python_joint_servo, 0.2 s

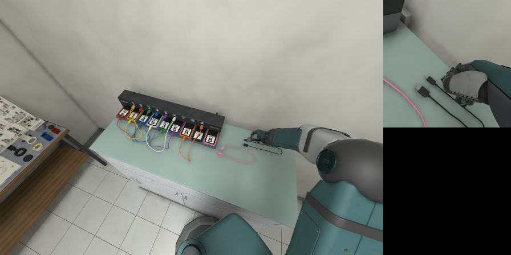R joints -42 41 104 5 1, 475 394 69, -9 -7 -99, 74 66 -12, 0, tips 33 81 95, 29 111 121, 5 40 68. Torso joints 863. Base. Head 60 55. Camera -24 236 784, 29 50 -82, 87 -50 0
arm.servo_j([-0.733, 0.713, 1.821, 0.079, 0.012])
arm.gripper.move(0.000)
arm.move_thumb(0.033, 0.081, 0.095)
arm.move_index(0.029, 0.111, 0.121)
arm.move_middle(0.005, 0.040, 0.068)
torso.move(0.863)
base.move(0.000, 0.000, 0.000)
head.move(1.046, 0.959)

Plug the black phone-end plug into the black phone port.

arm.move_thumb(0.033, 0.078, 0.095)
arm.move_index(0.029, 0.109, 0.122)
arm.move_middle(0.005, 0.040, 0.064)
